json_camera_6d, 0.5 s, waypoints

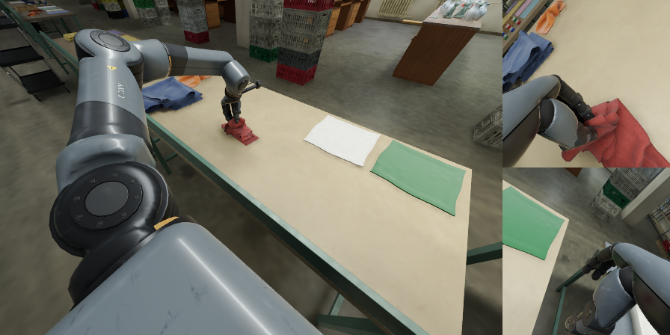R 583 142 286, 0 64 76, 84 -41 35, 70, tips 17 4 123, 27 90 125, 6 90 124, -16 90 121. L -73 -221 765, 8 74 67, 51 55 -66, 5, tips 16 -34 124, 24 -56 125, 6 -55 125, -13 -49 121. Base. Head 38 50. Camera 1311, 0 -64 -77
{"right": {"position": [0.583, 0.142, 0.286], "rotation": [-0.537, -0.646, 0.543, 0.844, -0.410, 0.346], "gripper": 0.070, "thumb": [0.017, 0.004, 0.123], "index": [0.027, 0.090, 0.125], "middle": [0.006, 0.090, 0.124], "ring": [-0.016, 0.090, 0.121]}, "left": {"position": [-0.073, -0.221, 0.765], "rotation": [0.855, -0.396, 0.335, 0.513, 0.545, -0.663], "gripper": 0.005, "thumb": [0.016, -0.034, 0.124], "index": [0.024, -0.056, 0.125], "middle": [0.006, -0.055, 0.125], "ring": [-0.013, -0.049, 0.121]}, "base": [0.000, 0.000, 0.000], "head": [0.665, 0.873]}

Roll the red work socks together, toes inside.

{"right": {"position": [0.583, 0.143, 0.286], "rotation": [-0.537, -0.643, 0.546, 0.844, -0.408, 0.348], "gripper": 0.070, "thumb": [0.017, 0.004, 0.123], "index": [0.027, 0.090, 0.124], "middle": [0.006, 0.090, 0.124], "ring": [-0.016, 0.091, 0.121]}, "left": {"position": [-0.079, -0.213, 0.787], "rotation": [0.851, -0.404, 0.335, 0.501, 0.435, -0.748], "gripper": 0.000, "thumb": [0.017, -0.037, 0.124], "index": [0.024, -0.055, 0.124], "middle": [0.006, -0.054, 0.124], "ring": [-0.013, -0.049, 0.121]}, "base": [0.000, 0.000, 0.000], "head": [0.664, 0.873]}
